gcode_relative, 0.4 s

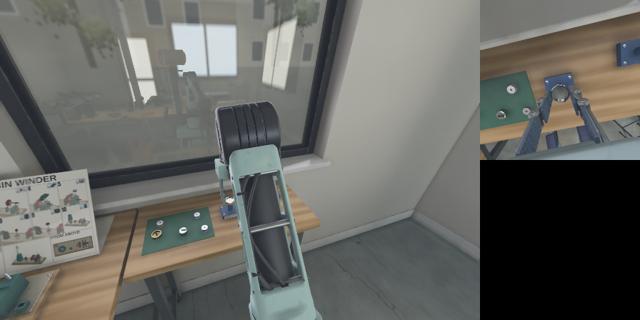R 559 -111 87, -1 -1 -100, -7 -100 1, 40. Base. Camera 2 97 591, 80 -37 -48, -42 -91 0

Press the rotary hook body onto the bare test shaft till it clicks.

G91 G1 X-0.7 Y0.4 Z3.7 A0.0 B0.0 C0.0 S30.0
